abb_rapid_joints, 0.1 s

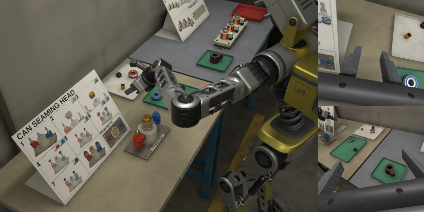R joints 4 59 34 124 -65 75 -31, 373 -266 323, 50 80 -34, 86 -50 9, 110. L joints 31 94 -37 122 -131 58 66, 455 450 160, 66 26 -71, 37 -93 0, 36. Torso joints 435. Base. Camera -478 1060 1004, 59 -48 -65, -64 -77 -1
T_ROB_R: MoveAbsJ [4.2,58.8,34.0,124.0,-64.7,75.2,-30.9], vmax, fine, tool0;
T_ROB_R: g_MoveTo 110.0;
T_ROB_L: MoveAbsJ [30.8,93.8,-37.2,121.8,-131.0,58.1,65.8], vmax, fine, tool0;
T_ROB_L: g_MoveTo 36.0;
Set_torso [435.4];
Set_base [0.0,0.0,0.0];

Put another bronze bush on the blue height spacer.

T_ROB_R: MoveAbsJ [4.1,58.8,34.0,123.9,-64.7,75.2,-31.0], vmax, fine, tool0;
T_ROB_L: MoveAbsJ [33.1,78.5,-34.5,114.6,-136.4,64.5,57.2], vmax, fine, tool0;
T_ROB_L: g_MoveTo 41.0;
Set_base [-0.2,0.0,0.0];
